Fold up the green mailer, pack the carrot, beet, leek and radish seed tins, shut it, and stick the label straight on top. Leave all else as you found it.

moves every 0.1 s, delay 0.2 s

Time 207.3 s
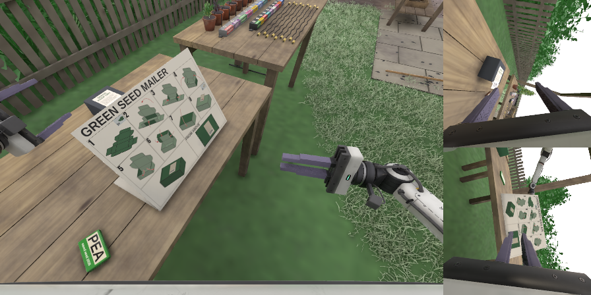C552 R545612322404509525499405532022e619587234 L378589361508519598461410521100e366537232 E500553

hold
hold
L512514510500500500481
L524529520500500500463
L529536524
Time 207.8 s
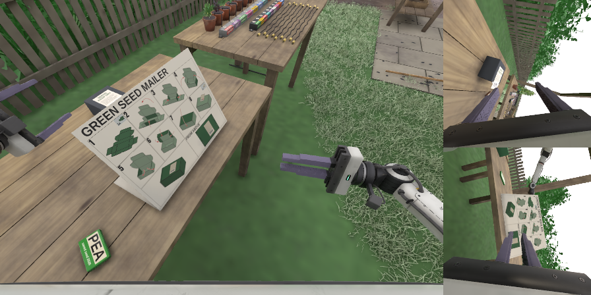C552 R545612322404509525499405532022e619587234 L380592363509519598461410521100e366538235 E500553

L528534523500500500460
L528533522500500500470
L528533522500500500469
L528534522
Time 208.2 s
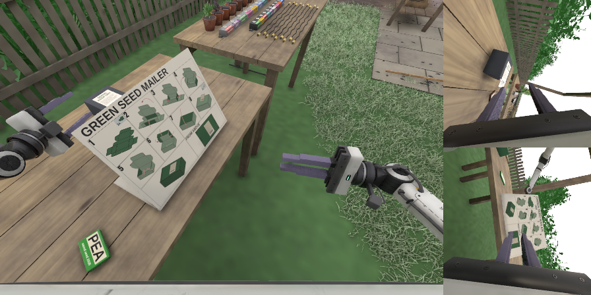C552 R545612322404510525499405532022e619587234 L393607373509519598462410521045e371546251 E500553

L526531520
L516519512499499500500e515512521
L505506504
hold
